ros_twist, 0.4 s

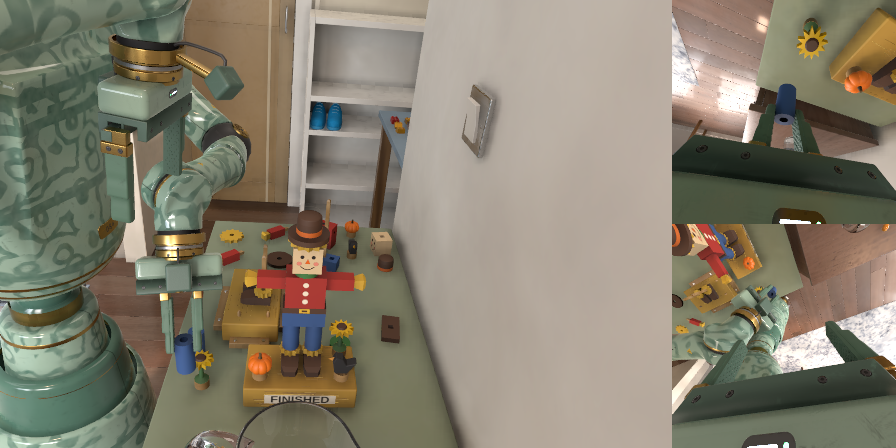R 361 -243 394, -9 0 -100, 0 -100 0, 110. L 370 -211 141, 16 -44 -88, 94 33 1, 24. Base. Camera 604 -717 635, -7 88 -48, 99 12 8

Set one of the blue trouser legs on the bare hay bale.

right_twist: {linear: {x: 0.000, y: 0.000, z: 0.000}, angular: {x: 0.00, y: 0.00, z: 0.00}}
right_gripper: {position: 0.110}
left_twist: {linear: {x: 0.000, y: 0.150, z: 0.137}, angular: {x: 0.01, y: 0.01, z: 0.14}}
left_gripper: {position: 0.020}
cmd_vel: {linear: {x: 0.000, y: 0.000}, angular: {z: 0.000}}
